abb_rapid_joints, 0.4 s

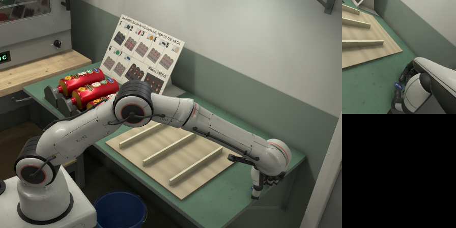R joints 40 44 71 23 71 -113, 675 -333 -2, 2 1 -100, 84 54 2, 13, tips 24 42 155, 24 91 156, 9 61 106, -14 57 94, -30 56 84. Torso joints 467. Base. Camera -223 -925 949, 53 64 -55, 80 -60 7
MoveAbsJ [39.9,44.1,70.7,23.2,70.7,-112.5], vmax, fine, tool0;
g_MoveTo 12.7;
Set_thumb [24.1,42.1,154.8];
Set_index [24.5,91.0,156.2];
Set_middle [8.9,61.3,105.5];
Set_ring [-13.8,57.0,93.6];
Set_little [-29.8,55.8,84.3];
Set_torso [466.7];
Set_base [0.0,0.0,0.0];

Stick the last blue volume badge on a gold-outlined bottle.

MoveAbsJ [39.9,44.4,70.7,23.3,70.5,-112.6], vmax, fine, tool0;
g_MoveTo 7.0;
Set_thumb [24.1,43.5,154.7];
Set_index [24.5,89.8,156.1];
Set_middle [8.9,61.4,105.8];
Set_ring [-13.9,57.0,92.7];
Set_little [-30.3,55.7,83.9];
Set_base [-0.1,0.1,0.0];
